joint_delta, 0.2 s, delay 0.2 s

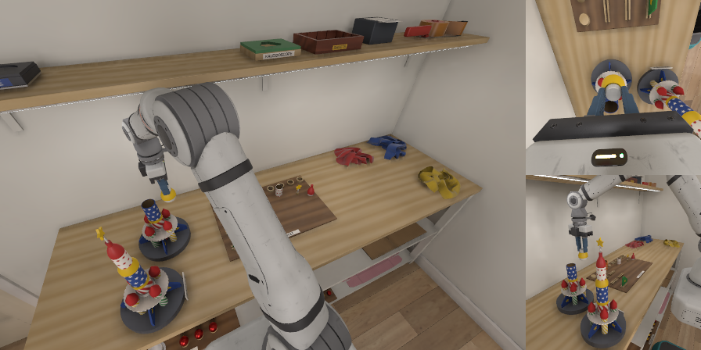R joints -19 33 86 0 61 110, 617 191 1064, 0 -1 -100, -100 1 0, 29. Torso joints 547. Camera 0 115 1586, 68 -31 -66, -42 -91 0

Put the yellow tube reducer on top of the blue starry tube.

R447547398502554552494
